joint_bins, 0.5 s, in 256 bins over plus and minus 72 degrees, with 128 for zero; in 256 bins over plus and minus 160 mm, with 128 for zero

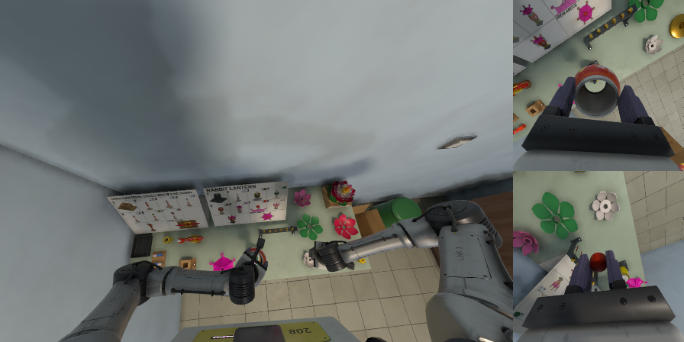R joints 53 50 -133 121 19 -56 -151, 173 -260 239, 0 0 -100, -98 22 0, 25. L joints 17 26 -91 127 -1 -88 -126, 174 3 321, 28 -23 -93, -63 -78 0, 69. Torso joints 732. Base. Camera 219 -4 1058, 40 -2 -91, -6 -100 0

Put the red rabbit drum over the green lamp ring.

128 128 128 128 128 128 128 53 127 127 127 114 127 140 129 167 128 128 128 128
